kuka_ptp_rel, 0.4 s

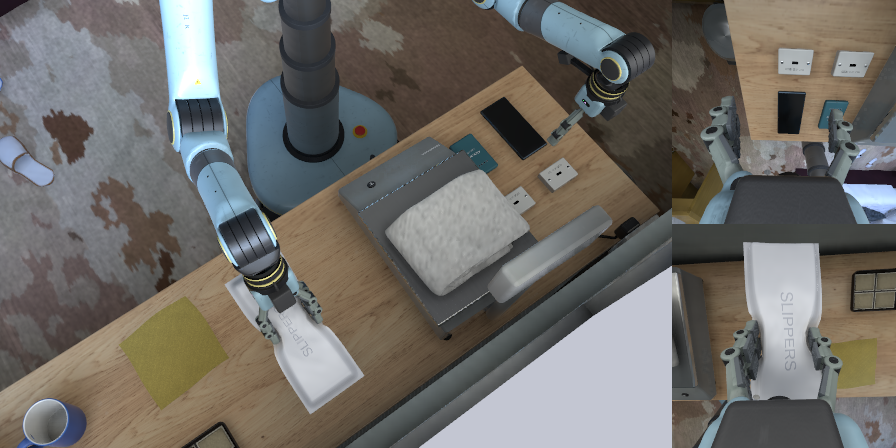R joints 47 26 74 25 -97 -6, 644 -442 207, 41 1 -91, -1 -100 -1, 62. L joints 54 0 60 0 -114 0, 615 241 146, -3 0 -100, 0 -100 0, 104. Torso joints 470. Camera 881 -519 1262, -30 21 -93, 57 82 0

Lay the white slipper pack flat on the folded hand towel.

R: PTP_REL {A1 0.08, A2 0.09, A3 0.29, A4 0.09, A5 -0.29, A6 0.10}
R: GRIP(58.9)
L: PTP_REL {A1 0.01, A2 0.01, A3 0.42, A4 0.01, A5 -0.37, A6 0.00}
SET_torso({t1 -1.7})
